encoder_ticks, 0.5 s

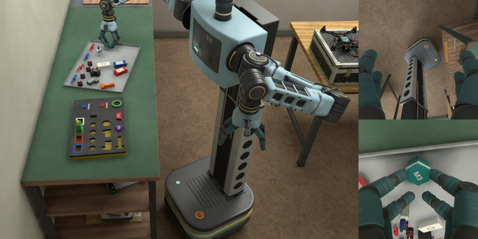R joints 97 94 -134 56 -57 60 -7, 267 -691 886, 10 12 -99, -73 69 0, 27, tips 19 -22 131, 19 22 131, -19 13 129, -19 -13 129. L joints 98 118 -68 135 -71 113 -17, 234 420 1174, 0 0 -100, 80 -60 0, 112, tips 19 66 131, 19 -66 131, -19 -66 131, -19 66 131. Torso joints 782. Base. Camera 821 1028 2046, -36 -62 -70, -88 48 3
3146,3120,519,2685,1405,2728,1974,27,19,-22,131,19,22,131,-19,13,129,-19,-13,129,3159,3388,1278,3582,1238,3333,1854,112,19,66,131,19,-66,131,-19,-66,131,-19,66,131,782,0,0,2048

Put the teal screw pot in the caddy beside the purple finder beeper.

3136,3258,758,3009,1129,2832,2272,12,19,-11,128,19,6,126,-19,7,127,-19,-7,127,3159,3387,1278,3581,1238,3333,1854,112,19,66,131,19,-66,131,-19,-66,131,-19,66,131,783,0,0,2048
